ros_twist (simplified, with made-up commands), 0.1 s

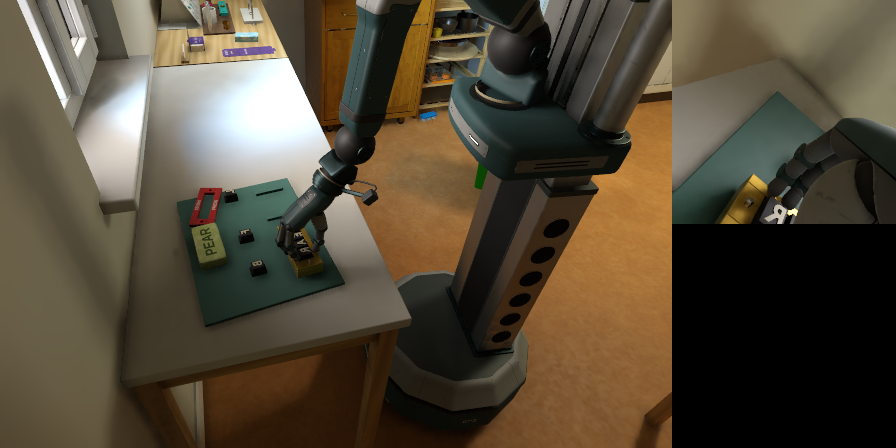R 501 188 854, -2 7 -100, 96 27 0, 28, tips 15 23 125, 22 66 126, 4 66 126. Camera 542 796 1479, -12 -73 -67, -99 14 3

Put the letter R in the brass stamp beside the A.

twist: {linear: {x: -0.003, y: -0.001, z: 0.048}, angular: {x: 0.00, y: 0.00, z: 0.00}}
gripper: {position: 0.038}
thumb: {thumb_x: 0.000, thumb_y: 0.026, thumb_z: 0.000}
index: {index_x: 0.000, index_y: -0.011, index_z: 0.000}
middle: {middle_x: 0.000, middle_y: 0.000, middle_z: 0.000}
